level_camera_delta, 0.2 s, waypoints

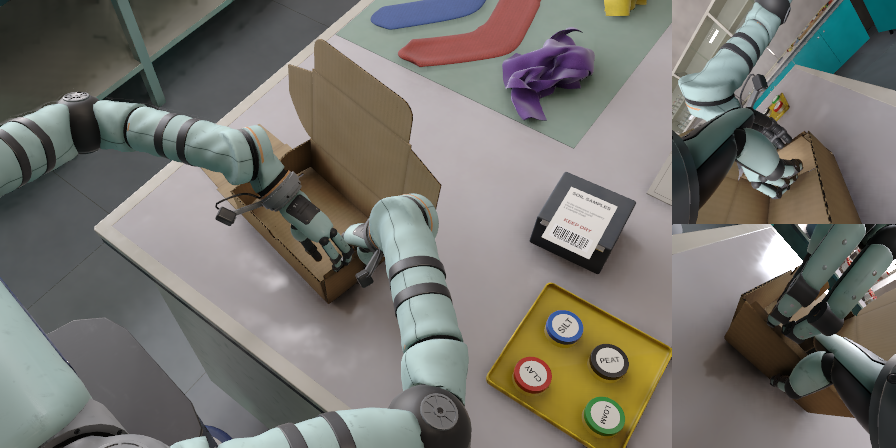R -8 904 545, 8 99 -11, -62 13 77, 3, tips 13 32 103, 18 47 104, 2 48 103. L -64 842 523, 21 97 -15, -80 26 55, 26, tips 13 -20 104, 18 -58 105, 3 -59 103. Base. Camera 924, -5 82 57, 100 6 0

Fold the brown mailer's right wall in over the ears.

R500504500499500500497t505532481i498480490m502488493 L500512501500500502501t500500500i500499500m500501503 B500500500
